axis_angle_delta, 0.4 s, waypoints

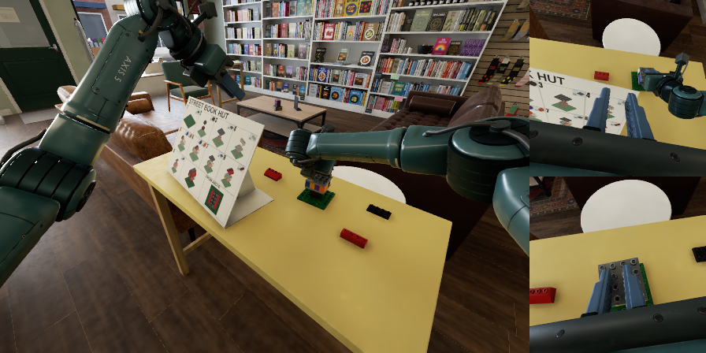R 685 -155 102, 60 -42 -69, -56 -83 2, 16. L 640 84 342, 50 -50 -71, -72 -70 -1, 22. Base. Camera 118 2 453, 84 2 -55, 3 -100 0

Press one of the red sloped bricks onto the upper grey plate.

right position: 0.0 0.0 0.0; rotation: 1.00 -0.03 -0.09 0.4; gripper: 7.4
left position: 0.0 0.0 0.0
base: 0.0 0.0 0.0
